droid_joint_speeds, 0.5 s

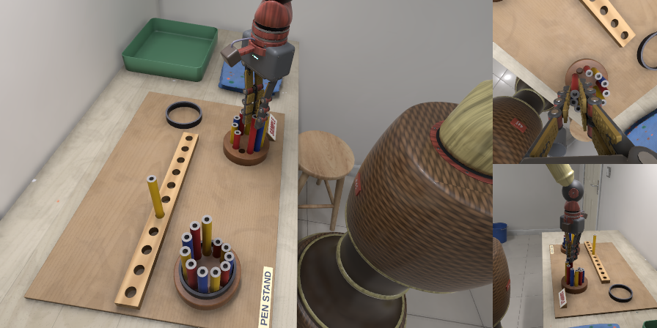R joints -1 8 28 112 0 32 129, 485 12 145, 0 0 -100, 78 -62 0, 14. Torso joints 244. Camera 435 506 553, 7 -65 -75, -97 -23 10

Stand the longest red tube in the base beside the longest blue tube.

[0.00, 0.00, 0.00, 0.00, 0.00, 0.00, 0.00, 0.78, 0.000]
